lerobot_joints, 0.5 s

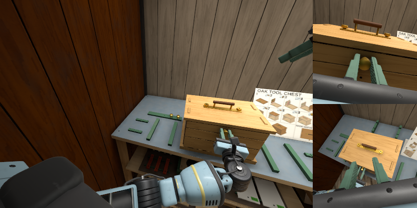R joints 117 12 -47 45 78 -89 -15, 662 -104 531, 46 51 -72, 75 -67 0, 34. L joints 56 -11 -52 64 -61 -67 79, 656 -17 192, 97 25 2, 25 -97 -5, 24. Torso joints 492. Base. Head 30 31. Camera 125 45 599, 74 44 -51, 51 -86 0
{"right_j1.pos": 117.1, "right_j2.pos": 12.3, "right_j3.pos": -47.2, "right_j4.pos": 45.4, "right_j5.pos": 77.6, "right_j6.pos": -88.9, "right_j7.pos": -14.8, "right_grip.pos": 31, "left_j1.pos": 56.1, "left_j2.pos": -10.8, "left_j3.pos": -52.5, "left_j4.pos": 64.1, "left_j5.pos": -60.6, "left_j6.pos": -67.1, "left_j7.pos": 78.5, "left_grip.pos": 22, "t1.pos": 491.7, "forward.pos": 0.0, "left.pos": 0.0, "turn_left.pos": 0.0, "pan.pos": 30.5, "tilt.pos": 30.8}

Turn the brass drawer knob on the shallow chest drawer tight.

{"right_j1.pos": 117.2, "right_j2.pos": 12.2, "right_j3.pos": -47.2, "right_j4.pos": 45.3, "right_j5.pos": 77.6, "right_j6.pos": -88.8, "right_j7.pos": -14.8, "right_grip.pos": 31, "left_j1.pos": 59.4, "left_j2.pos": -9.0, "left_j3.pos": -57.8, "left_j4.pos": 63.5, "left_j5.pos": -55.3, "left_j6.pos": -70.5, "left_j7.pos": 34.2, "left_grip.pos": 0, "t1.pos": 491.6, "forward.pos": 0.2, "left.pos": 0.0, "turn_left.pos": 0.0, "pan.pos": 30.4, "tilt.pos": 30.8}
